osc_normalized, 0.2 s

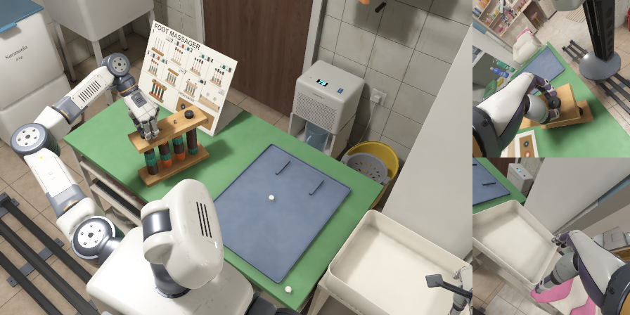R 355 -518 271, 0 0 -100, 100 0 0, 96, tips 15 -12 123, 21 106 124, 4 106 125, -13 107 122, -28 104 102. L 477 423 217, 0 0 -100, 23 97 0, 27, tips 16 -25 125, 24 -67 126, 6 -68 125, -10 -43 56, -22 -41 51. Base. Camera -203 -269 1186, 57 31 -76, 48 -88 0

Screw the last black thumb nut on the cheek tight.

[0.000, 0.000, 0.000, 0.000, 0.000, 0.000, -1.00, 0.000, 0.000, 0.000, 0.000, 0.000, 0.000, 0.000, 0.000, 0.000, 0.000, 0.000, 0.000, 0.000, 0.000, 0.000, 0.001, -0.007, -0.005, 0.011, 0.004, 0.582, 0.26, -0.005, 0.013, 0.001, 0.001, -0.017, 0.000, 0.000, -0.002, 0.000, 0.001, 0.008, 0.026, -0.002, 0.006, 0.019, 0.000, 0.000, 0.000]
